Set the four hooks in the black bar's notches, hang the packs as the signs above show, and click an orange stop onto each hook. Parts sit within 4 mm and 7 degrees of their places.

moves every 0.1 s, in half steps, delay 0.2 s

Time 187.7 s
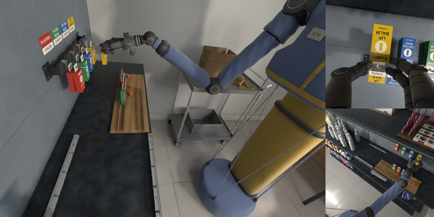C539 R426580478404525488515507401036t500470676i515531678m485526677e605620476

hold
hold
hold
R503496495
hold
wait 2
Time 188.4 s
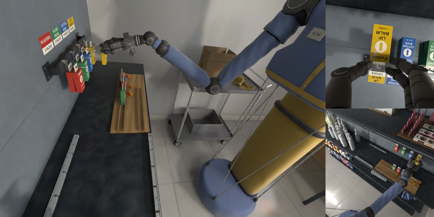C539 R426581477404526488515507401036t500470676i515531678m485526677e605620476

R485496496
R468496493
R466496491
R471498495e471482497
R477496496500500500500
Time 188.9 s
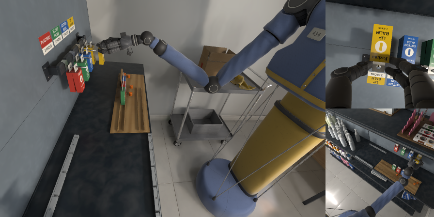C539 R421581476404525487515507401036t500470676i515531678m485526677e602619476

R481496495
R491496495
hold
hold
hold
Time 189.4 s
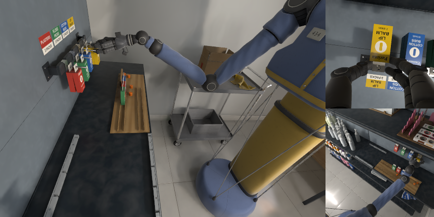C539 R415581475404526487515507401036t500470676i515531678m485526677e597616476

Rt500503500i500493499
Rt500501500i500498500
Rt500499500i500501500m500501500
Rt500498500i500503500m500503500
R502496500t500497500i500504500m500504500
Rt500496500i500504500m500505500
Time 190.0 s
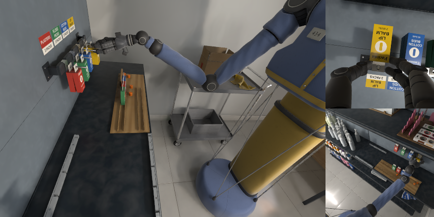C539 R416581475404526487515507401038t500469676i515533679m485526677e597616476

Rt500494500i500504500m500508501
Rt500495500m500508501
hold
Rt500498500i500500499
R510494498
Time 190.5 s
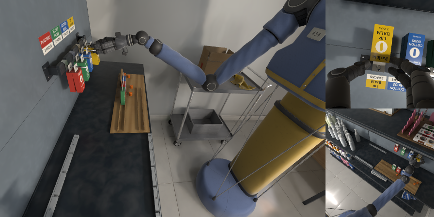C539 R415581475404526487515507401051t500462677i515538679m485535678e597616476

R539494502
R571494503e546528499
R591504485e565538487
R593516461e574540480
R591528439502500500500e583540474
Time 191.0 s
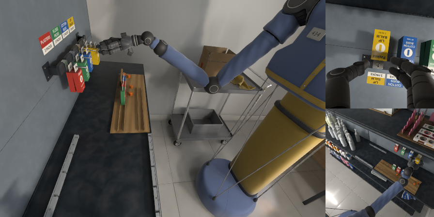C539 R425581476404526488515507401053t500461677i515537678m485537678e603619476

R587532427e584538470
R585536423502500502500e586534468
R587536423502500502500e590532465
R589536423502500502500e590526465
R587536423e590522465
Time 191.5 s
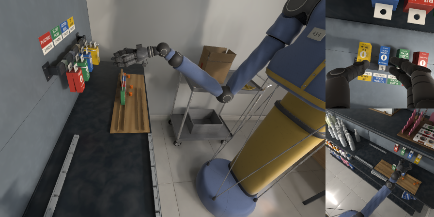C539 R449589459404526488515508401053t500461677i515537678m485537678e626630468

R587536423502500502500e589518463
R581538426e585514462
R562556433502500500500e574510468
R538570445e557504477
R515562467e531502489
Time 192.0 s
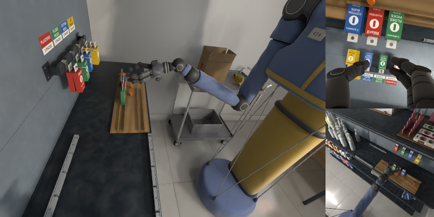C539 R472600439404526488515510402053t500461677i515537678m485537678e651636458

R498538488e508502499
R495518497e496500503
R500504500
hold
R504496497
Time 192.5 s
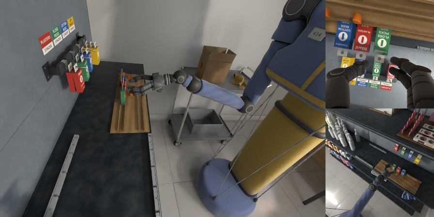C539 R473612433404526489514510402053t500461677i515537678m485537678e659637455

R502496498
hold
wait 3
R502496500
hold
hold
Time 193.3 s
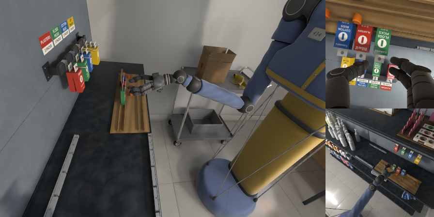C539 R473613434404526488515510402053t500461677i515537678m485537678e659637455

R504498499
hold
R489500496
R464506492
R454512489
R460514492e463494496
R475512494e477496496
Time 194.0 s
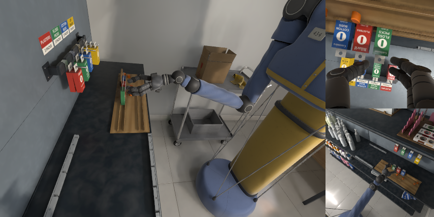C539 R470614433404526488515510402053t500461677i515537678m485537678e656636455

R487506496e484498499
R497502496e490500502
R502498498e494500501
Re496498501
hold
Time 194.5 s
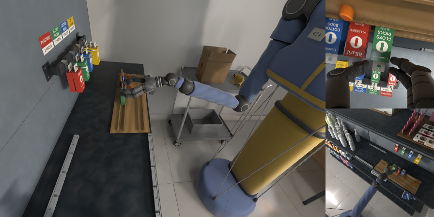C539 R463617432404526489515510402053t500461677i515537678m485537678e650635455

hold
Rt500508500i500492500m500492500
Rt500512500i500489500m500488500
Rt500512500i500489500m500488500
Rt500508500i500497500m500493500
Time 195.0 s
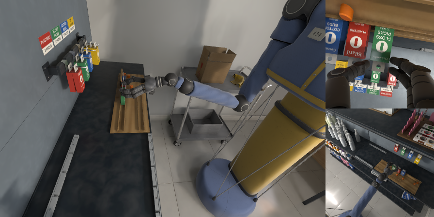C539 R463617432404526488515510402047t500465677i515534678m485534678e650635455

Rt500501499i500498499m500501500
Rt500503498i500495498m500501499
R502488498i500494498
R502470498t500507498i500491498m500497499
R491446497500498502500
